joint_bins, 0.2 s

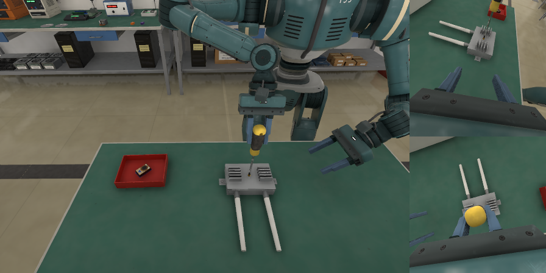R joints 100 40 -107 112 -109 67 -114, 495 -126 198, 39 8 -92, 21 -98 1, 33. L joints 14 29 -25 110 -114 67 -39, 440 71 103, 26 -74 -62, -94 -33 0, 70. Torso joints 442. Base. Camera 922 -157 591, -70 -19 -69, -25 97 -1

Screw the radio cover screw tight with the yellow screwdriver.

130 116 124 124 124 142 172 0 128 128 128 128 128 128 128 163 127 128 128 128
